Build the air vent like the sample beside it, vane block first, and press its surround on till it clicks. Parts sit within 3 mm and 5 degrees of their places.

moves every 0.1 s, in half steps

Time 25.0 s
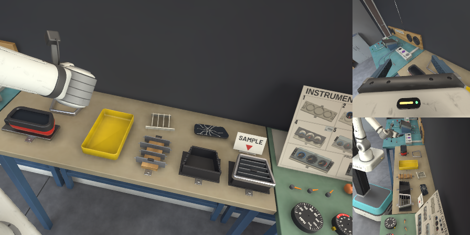C545 R419600383430533563570519569110e408526290

R500500500500500500460
R508506503498494498460
R518514506492484495460
R535526513487468491460
R551538519481454486460
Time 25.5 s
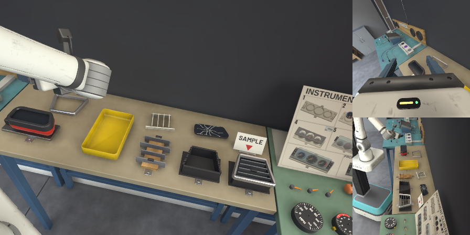C545 R424604385423540549560520578077e415526297

R564548524480444480460
R572552524480440474462
R574552523485436471500
R576552523489436469500
R578552525495436469500
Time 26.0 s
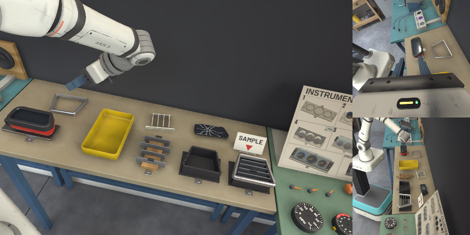C545 R441616390421561503521523595036e436535324

R580552525499436468500
R582552525503436466500
R582550527509436467500
R582550529513436469500
R582548531517436471500
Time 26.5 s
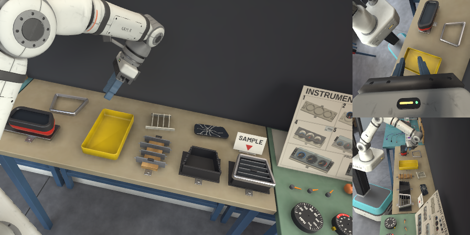C545 R464631398454582466468520592034e443547343

R581548533520436474500
R581548535524436476500
R581548537526434480500
R579546539529434485500
R577544541531434487500
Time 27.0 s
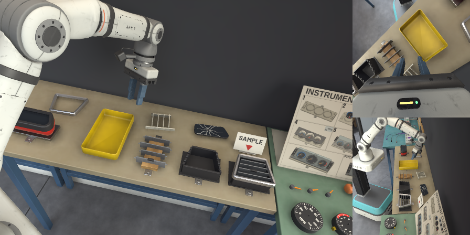C545 R484643408489594469424512564034e445553350

R577542541533436491500
R573544541533436495500
R571544540532436499500
R561544537530442501500
R550544530526452502500
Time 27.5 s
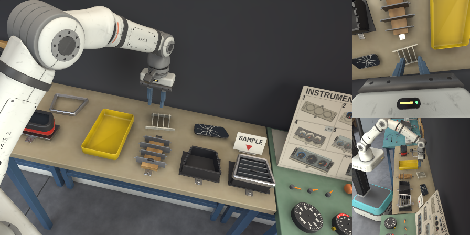C545 R502654417501600492402503518034e451557351

R534546521518464504500
R523544514512476503500
R511544509508486501500
R508544505504494500500
R502540502502498500500
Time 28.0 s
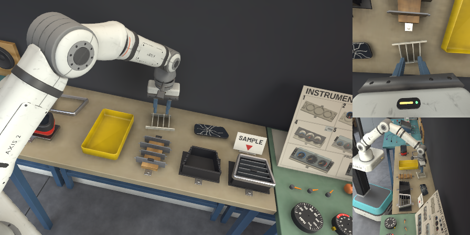C545 R506666420500600499400500502034e456562353

R502530500
R500516500
hold
hold
R498500500
hold
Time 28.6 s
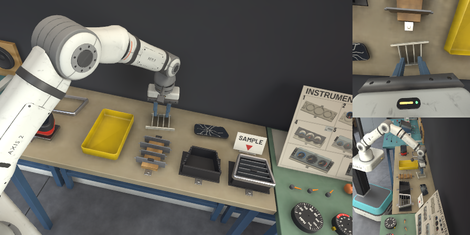C545 R506669420500600500400500502034e457564355

hold
hold
R502516498
R502532498
R502540498
R502534500
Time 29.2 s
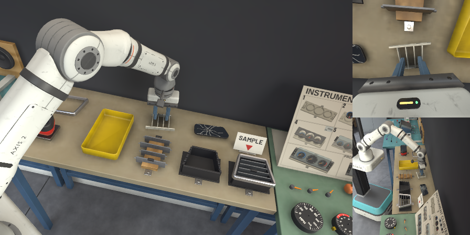C545 R506674420500600500400500502034e458566356

R500528500
R500522500
R500512500
hold
hold
hold
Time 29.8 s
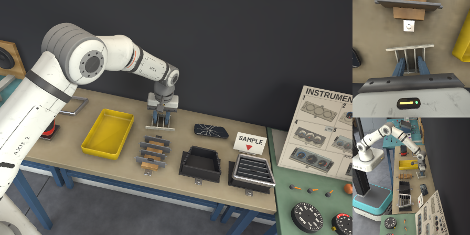C545 R507679420500600500400500502034e459569357

hold
R500500500500500500486
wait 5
R500498500500500500496
hold
hold
hold
R498482498
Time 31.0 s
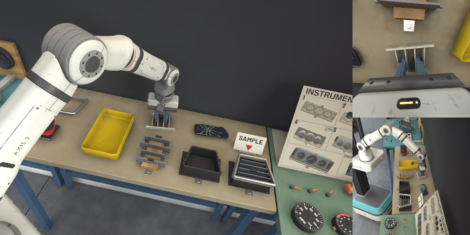C545 R507679420500600500400500502024e459569357

R500458498
R503428494
R509412487
R530418460498504500500
R552438432496506502500
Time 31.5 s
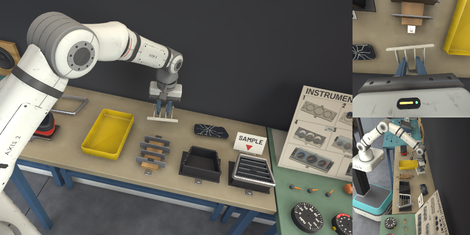C545 R509662417501600500400501502024e457561351

R568466412496508502500
R575488404496508500500
R575500402496510500500
R575500402494510499500
R575498402494510499500
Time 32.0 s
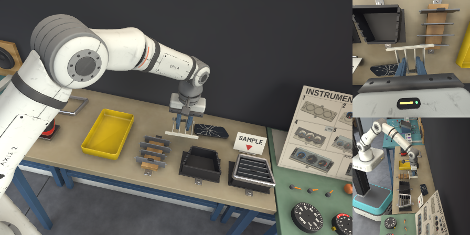C545 R528658393499600496401500510024e465557340

R573498406496508500500
R566502415496508500500
R554506431496506500500
R536514453496504500500
R521522472
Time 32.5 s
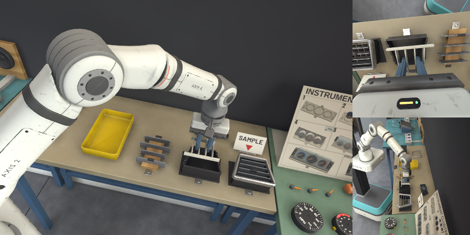C545 R543659374499600493401500516024e472559332

R509526489500502500500
R502520496
R500510500
R500504500
hold
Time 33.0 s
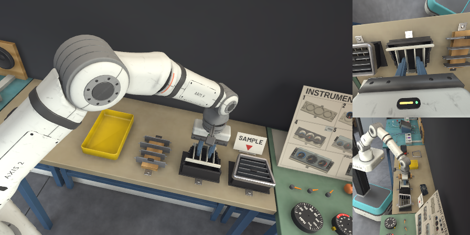C545 R544664372499600493401500517024e474561332

hold
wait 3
R500500498
R501504494
R501508492
R501510494
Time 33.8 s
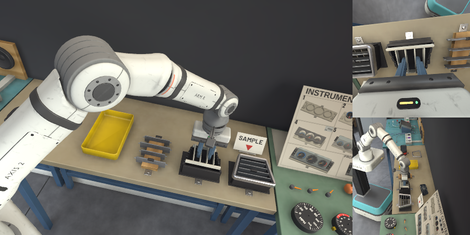C545 R544665371499600493401500517024e474561331

R500508498
R500508502
R502506502502500500500
R502504502504500498500
R500504500506500499500
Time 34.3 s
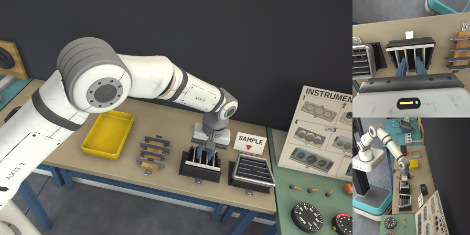C545 R544667371499600495401500517024e475561331

R498504498506500499500
R500506498506500499500
R500508500506500499500
R500510500
R498512500
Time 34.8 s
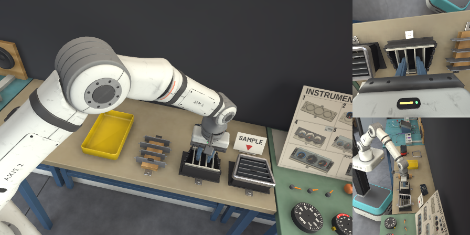C545 R544669371500600499401500517024e475561330

R498512500
R500512500
R500510500
R500512500
R500510500
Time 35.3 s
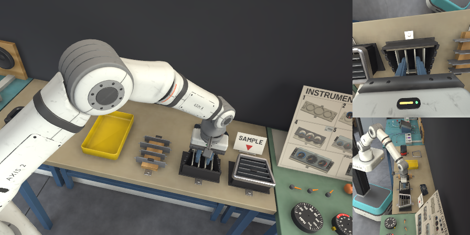C545 R544672371500600499401500517024e476562331

R500510500
R500510500
R500512498
R500512500
R500510500
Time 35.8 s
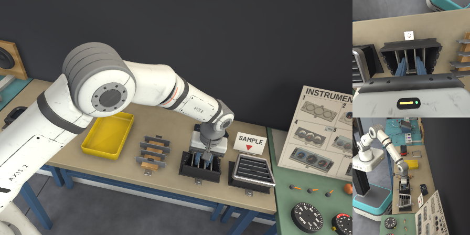C545 R544675371500600499401500517024e477563331

R500510500
R500512500
R500512500
R500510500
R500508500
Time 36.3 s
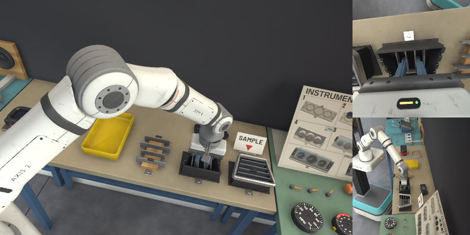C545 R544678371500600499401500517024e478565332

hold
hold
R500502498500500500510
R500502498500500500509
hold
R500500500
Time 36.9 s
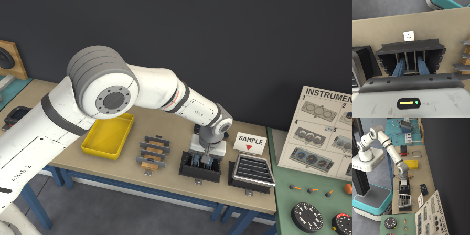C545 R544678371500600500401500517033e478565332

hold
hold
R500480500
R498458500
R498430500
R494420499498496502483
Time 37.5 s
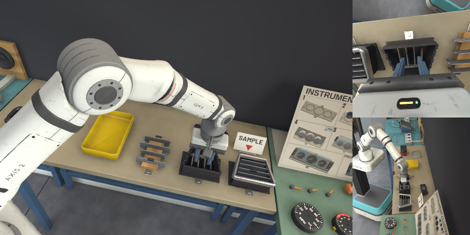C545 R544668371500600500401500517033e476561330

R478426500490480501500
R456448500478464502500
R438474501470450499500
R434494502466442497500
R432502502464440495500
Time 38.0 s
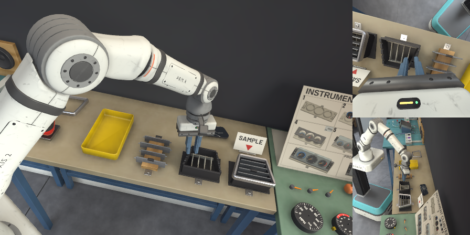C545 R531660371505598479402501479016e466554333

R434502502465440491500
R436502502467440487500
R435502504469440483500
R437502507472440479500
R439500509474440478500
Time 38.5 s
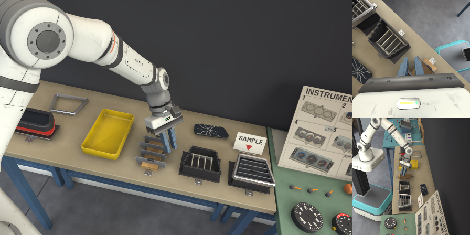C545 R515660373535586463427500432016e451548339

R439498511476440474500
R441498513478440472500
R440500515483442470500
R446502515487446471500
R453508514492456477500
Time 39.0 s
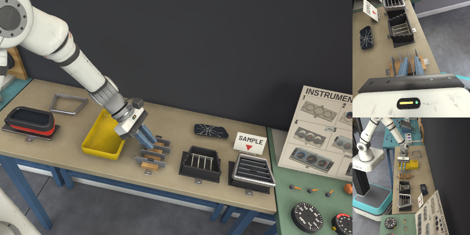C545 R500660377570568477469500405016e436543341

R463512511495468484500
R473520508497480488500
R479526506499488492500
R486526505498494496500
R492520501
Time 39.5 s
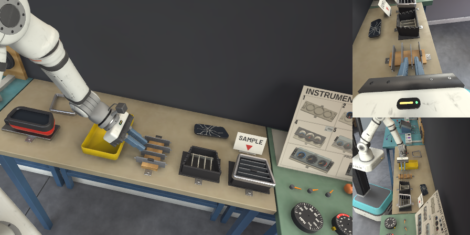C545 R494666379578561487483500401016e432545346

R496510500
hold
R500500500
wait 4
R506512499
R514524497500498500500
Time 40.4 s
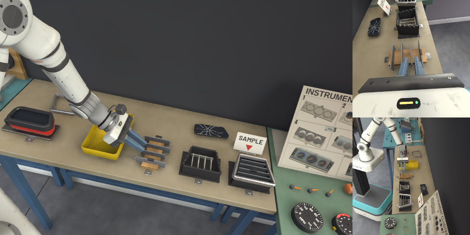C545 R494667378578561486483500401016e433547348

R516528497
R512520497
R506510499
R502504500
hold
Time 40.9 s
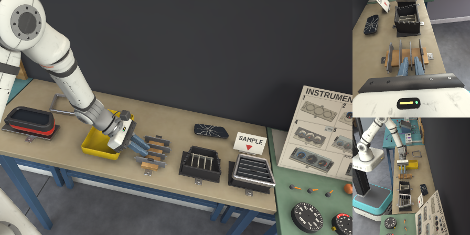C545 R496672378578562487484500401016e436550351

hold
hold
R500498500500500500484
hold
hold
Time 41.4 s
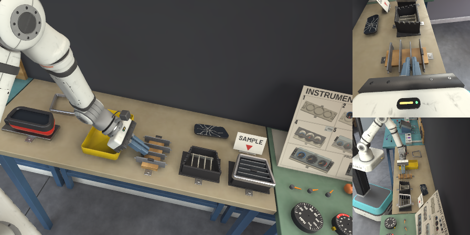C545 R496672378578561487484500401003e435549351

hold
hold
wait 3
R500482498
R502458498
R510430499
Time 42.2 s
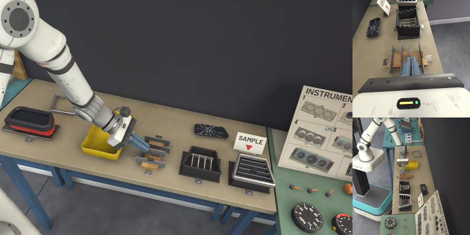C545 R496666378578562487484500401002e434547348

R526418498
R564438498
R601468497
R623492499
R625498499
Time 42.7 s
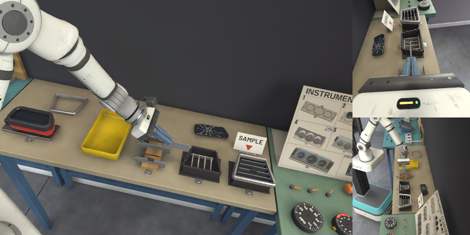C545 R518656378577562487484499401002e440543339

R615498498
R602500499
R578504499
R552510501
R528514500
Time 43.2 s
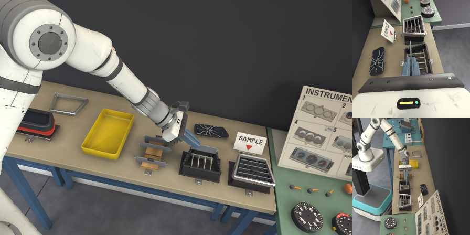C545 R539657377578562487484500401002e452549339

R510518501
R502512500
hold
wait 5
R500502500
R498506502
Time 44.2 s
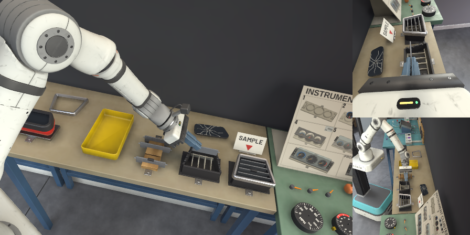C545 R539659377578561487484500401002e454550340

R498508504
R498510504
R500510502
R500510500
R500510502
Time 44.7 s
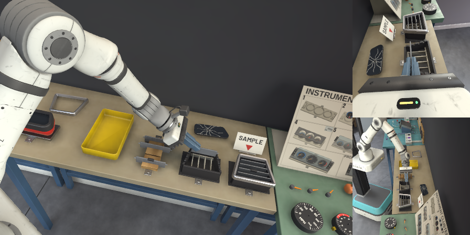C545 R539662378578561487484500401002e454552342

R500510504
R501510506
R501510506
R502510504
R500510502
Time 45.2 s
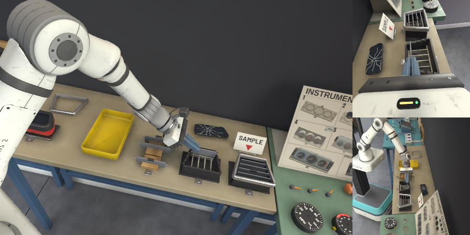C545 R539665379578561487484500401002e456554343

R500510500
R500512498500498500500
R500510498
hold
hold
R498500500500500500510
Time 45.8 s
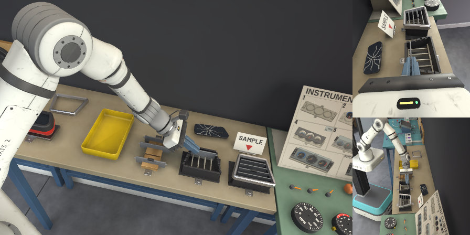C545 R539667379578561488485500401002e457555344

R500500500500500500506
hold
hold
hold
hold
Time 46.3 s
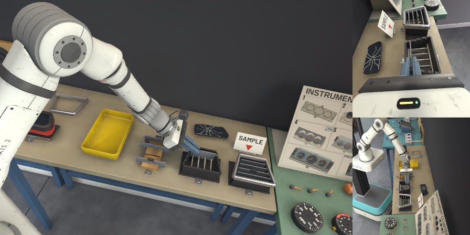C545 R539667379578561488485500401006e457555344

hold
hold
R492482501
R484464503500500500510
R465456509
R446464517
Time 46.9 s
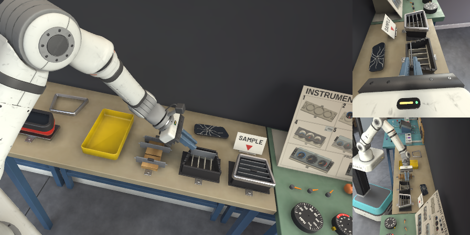C545 R536661380578561488484500401010e453551342

R419484529
R396500539
R382508544
R382510544
R396512537500502502500
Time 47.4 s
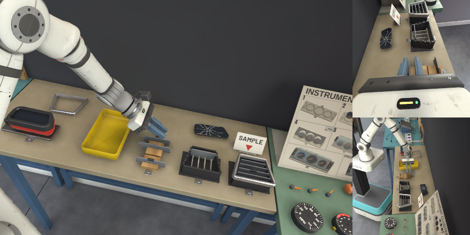C545 R508660390578561488485500401016e439548347

R417514531
R444520521
R463524513
R480524504
R488520503
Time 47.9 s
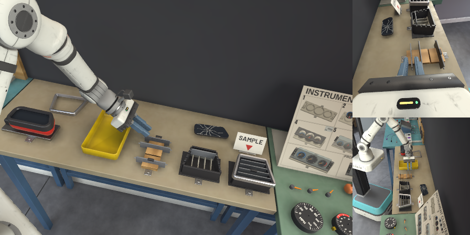C545 R496666394578562487484500401016e433550353

R496512500
R498504500
hold
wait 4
R508512499
R516524497
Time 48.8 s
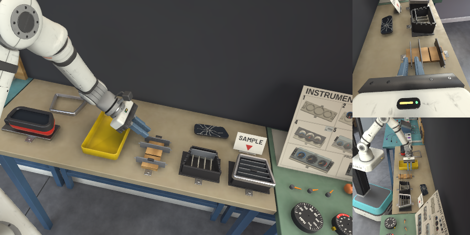C545 R496667394578562487484500401016e433552354

R518528498
R514520499
hold
R502504500
hold
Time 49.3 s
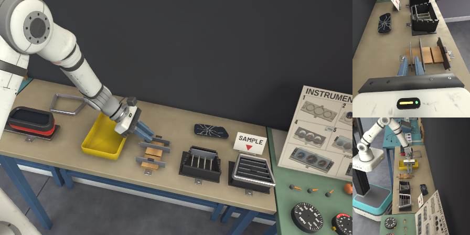C545 R499672394578562487484500401016e436555357

hold
hold
R500498498500500500484
hold
hold
hold
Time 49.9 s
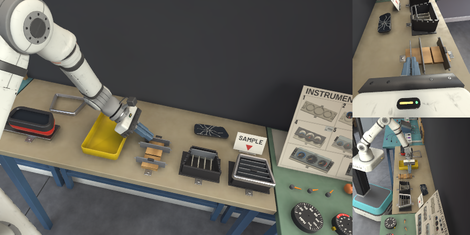C545 R499672394578562487484500401002e436554356

hold
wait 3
R500480500
R502458498
R511428493
R527418484
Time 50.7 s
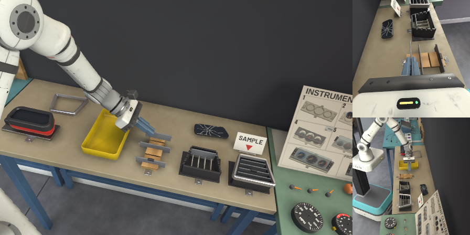C545 R500662393578562487484500401002e434550352

R561438467
R593470452
R609492443
R611498444
R603498445
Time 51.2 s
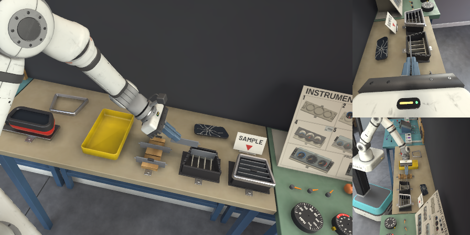C545 R524656380577562487484499401002e443546341

R593500452
R572504462
R548510474
R525514488
R510516495
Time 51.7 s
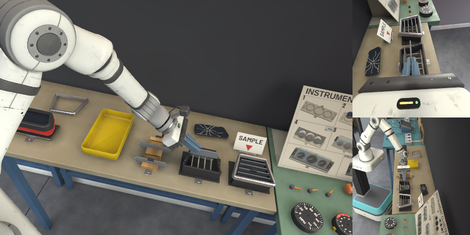C545 R539658373577562487484500401002e452548337

hold
R500504500
hold
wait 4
R500502500
R500506500
